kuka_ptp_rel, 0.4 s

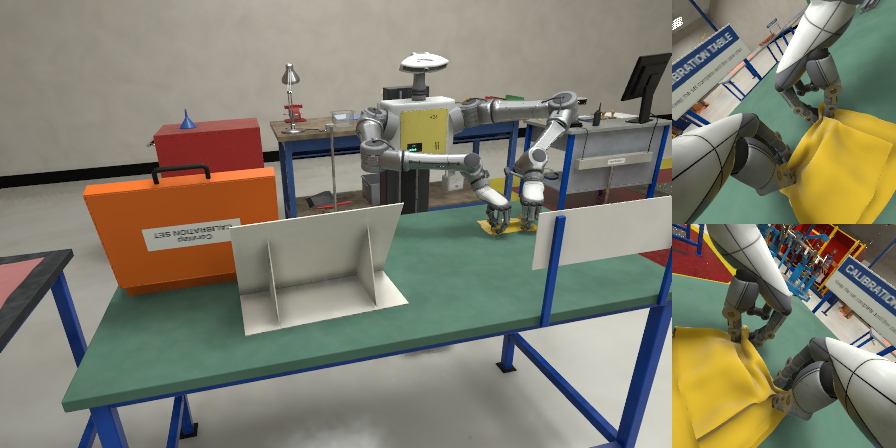R joints 76 32 -69 81 -124 59 -136, 685 45 20, 2 1 -100, 90 44 3, 6, tips 17 39 135, 27 62 137, 7 61 136, -11 43 72. L joints 86 60 -105 110 45 -35 70, 684 156 21, 2 -1 -100, -89 46 -2, 7, tips 17 -39 135, 27 -64 136, 7 -62 137, -11 -43 72. Torso joints 632. Base. Camera 1946 -759 630, -91 17 -38, 20 98 -5

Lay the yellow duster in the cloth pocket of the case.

R: PTP_REL {A1 1.16, A2 0.84, A3 1.62, A4 1.08, A5 1.57, A6 2.22, A7 -0.71}
R: GRIP(0.0)
R: SET_thumb({thumb_x 2.5, thumb_y 23.9, thumb_z -11.6})
R: SET_index({index_x -3.5, index_y -12.3, index_z -6.1})
R: SET_middle({middle_x -0.9, middle_y -11.5, middle_z -7.4})
R: SET_ring({ring_x 0.0, ring_y 0.1, ring_z -4.5})
L: PTP_REL {A1 4.24, A2 0.97, A3 -2.09, A4 1.62, A5 3.18, A6 0.15, A7 -0.48}
L: GRIP(0.0)
L: SET_thumb({thumb_x 2.8, thumb_y -26.1, thumb_z -12.1})
L: SET_index({index_x -3.2, index_y 13.2, index_z -5.4})
L: SET_middle({middle_x -1.7, middle_y 12.6, middle_z -6.8})
L: SET_ring({ring_x 0.0, ring_y -0.1, ring_z -5.5})
